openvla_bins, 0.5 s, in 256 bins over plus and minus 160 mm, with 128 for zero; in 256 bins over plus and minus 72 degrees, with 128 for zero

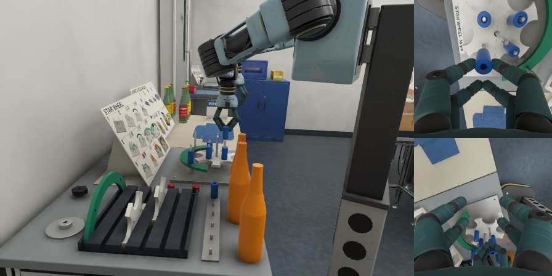R 122 -161 1306, 0 95 30, 93 12 -36, 46, tips 18 -31 131, 19 31 131, -19 31 130, -19 -31 130. L 76 -45 1160, -2 95 30, -100 -4 5, 18, tips 18 17 131, 19 -16 131, -19 -7 129, -19 6 128. Base. Camera 426, 4 -96 -29

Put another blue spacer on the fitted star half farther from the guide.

128 128 128 128 128 128 106 128 128 128 128 128 128 128 128 128 128 128 128 127 153 135 128 128 128 5 128 128 128 128 128 127 128 128 128 128 128 128 128 128 128
